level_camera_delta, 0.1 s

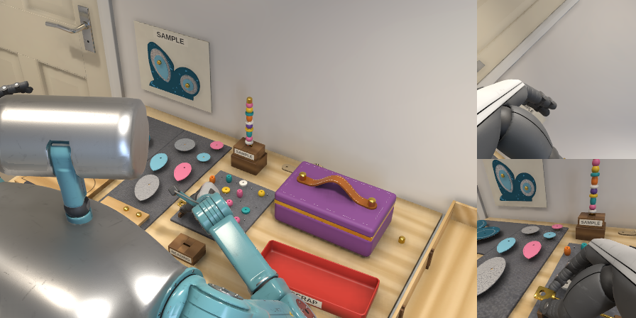R -129 980 1088, -60 71 36, 51 -1 86, 4, tips 15 34 124, 15 61 125, 6 44 63. L -460 678 1057, 99 -10 -4, -2 26 -97, 96, tips 15 12 123, 21 -106 124, 4 -106 125. Base. Camera 1026, 0 61 79, 100 0 0

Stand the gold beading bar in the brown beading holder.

R501484499502489490496t502520493i503480493m500501500 L500500500
